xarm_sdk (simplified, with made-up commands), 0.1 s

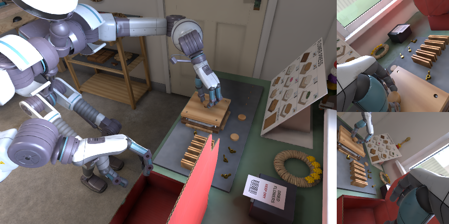R 740 -364 208, 47 0 -88, 57 76 31, 46, tips 22 25 153, 30 92 154, 6 91 154. L 774 124 99, 0 -1 -100, -92 39 -1, 19, tips 21 -39 153, 30 -82 154, 5 -75 154. Base. Camera 1015 -611 740, -38 64 -67, 89 45 -7
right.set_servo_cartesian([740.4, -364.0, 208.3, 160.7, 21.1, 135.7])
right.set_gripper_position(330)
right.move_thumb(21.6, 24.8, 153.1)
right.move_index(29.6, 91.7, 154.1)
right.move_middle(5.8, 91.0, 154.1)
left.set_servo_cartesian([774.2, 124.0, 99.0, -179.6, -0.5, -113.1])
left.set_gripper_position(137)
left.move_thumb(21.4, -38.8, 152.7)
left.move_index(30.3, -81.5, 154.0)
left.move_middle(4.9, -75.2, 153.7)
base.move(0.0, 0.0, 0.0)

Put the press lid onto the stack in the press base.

right.set_servo_cartesian([740.2, -364.0, 208.4, 160.7, 21.1, 135.7])
right.set_gripper_position(331)
right.move_thumb(21.6, 25.2, 153.0)
right.move_index(29.6, 92.2, 154.1)
right.move_middle(5.8, 90.8, 154.1)
left.set_servo_cartesian([774.2, 124.0, 94.1, -179.5, -0.6, -113.1])
left.set_gripper_position(33)
left.move_thumb(23.6, -64.3, 143.3)
left.move_index(29.2, -64.6, 148.9)
left.move_middle(5.8, -67.4, 150.6)
base.move(0.1, -0.1, 0.0)
